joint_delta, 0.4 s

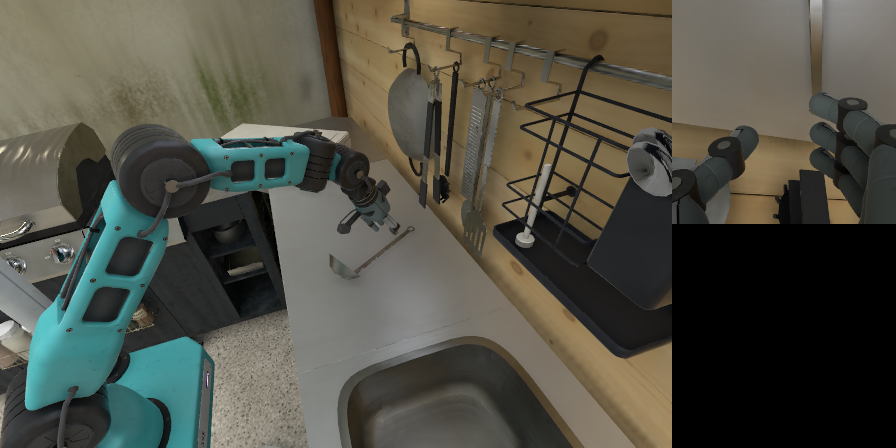R joints -23 41 80 0 34 -89, 625 252 118, 39 16 -91, -37 93 0, 30, tips 0 -23 122, 19 22 124, 0 22 123, -19 22 123. Camera 435 -296 613, 10 77 -63, 96 -24 -15

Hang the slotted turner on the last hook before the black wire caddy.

R516398651526280512501t500499500i500500500m500500500r500500500
